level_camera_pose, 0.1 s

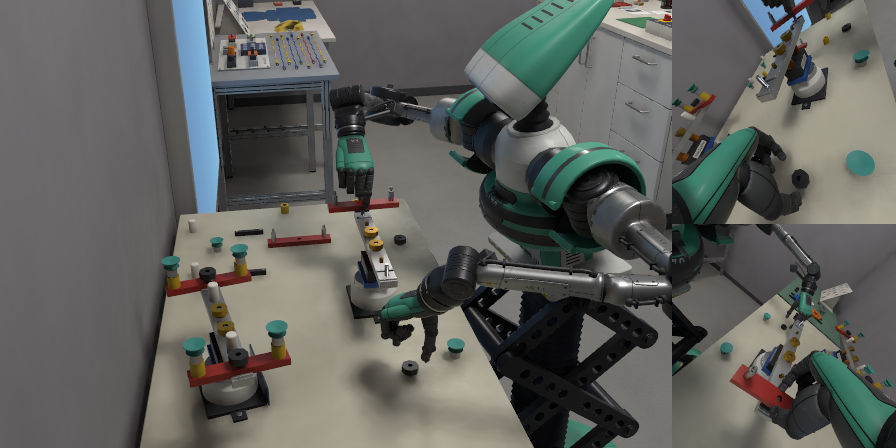R 41 617 1365, -1 100 -2, 13 -2 -99, 11, tips 16 28 124, 17 62 126, 7 45 63, -10 42 56, -22 41 51. L 109 727 1000, 0 100 0, 71 0 -70, 31, tips 15 -15 125, 15 -78 126, 6 -43 74, -10 -40 66, -21 -39 60. Base. Camera 786, -1 44 90, 100 3 0
R510654591499600498513498401011t500500500i500500500m500500500r500500500l500500500 L527682500500600500571500430031t500500500i500500500m500500500r500500500l500500500 B500500500

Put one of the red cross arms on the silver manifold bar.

R510656591499600498514498401000t502527490i503473488m500499501l501499501
